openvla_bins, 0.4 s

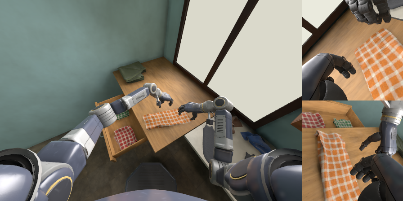R 235 106 681, -5 59 81, -88 -41 24, 67, tips 15 6 124, 21 87 125, 4 87 125, -12 88 122, -27 90 109. L 109 38 791, 2 61 79, -97 22 -15, 66, tips 15 -6 124, 23 -87 125, 6 -87 125, -10 -40 66, -22 -39 60. Base. Head 0 52. Camera 1507, 0 -61 -79

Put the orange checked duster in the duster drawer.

104 138 142 128 99 85 176 128 128 128 128 128 128 128 128 128 128 128 128 128 128 128 129 134 130 128 127 127 176 128 128 128 128 128 128 128 128 128 128 128 128 128 128 128 128 128 128 128 128
